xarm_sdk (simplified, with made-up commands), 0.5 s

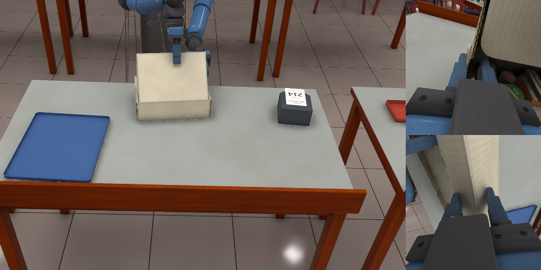R 561 81 194, 32 4 -95, 94 9 33, 44. L 535 186 119, 99 11 -9, 11 -99 1, 25. Base. Camera 2048 33 1045, -77 9 -63, 7 100 5
right.set_servo_cartesian([560.8, 80.8, 194.1, 161.0, -0.2, 95.7])
right.set_gripper_position(397)
left.set_servo_cartesian([534.6, 186.3, 119.3, 170.5, -84.9, 15.6])
left.set_gripper_position(224)
base.move(0.0, 0.0, 0.0)

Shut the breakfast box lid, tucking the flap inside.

right.set_servo_cartesian([544.7, 78.0, 167.5, 150.4, 0.0, 95.6])
right.set_gripper_position(434)
left.set_servo_cartesian([465.7, 224.6, 154.4, 142.3, -86.6, 50.5])
left.set_gripper_position(486)
base.move(0.0, -0.1, 0.0)
